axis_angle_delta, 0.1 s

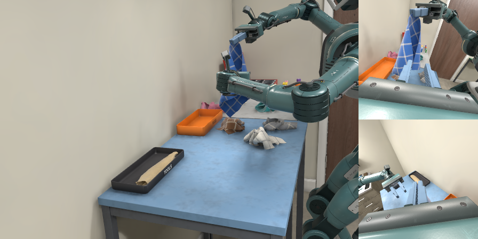R 492 14 402, 48 82 -32, 86 -50 0, 2. L 441 146 283, 7 -99 -8, -100 -7 -1, 32. Base. Camera 125 1398 499, 40 -87 -28, -92 -40 -7

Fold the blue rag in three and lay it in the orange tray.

right position: 0.0 0.0 0.0; rotation: 0.21 -0.10 0.97 0.1; gripper: 0.0
left position: -0.1 -2.9 1.4; rotation: -0.79 -0.18 -0.59 2.5
base: 0.0 0.0 0.0
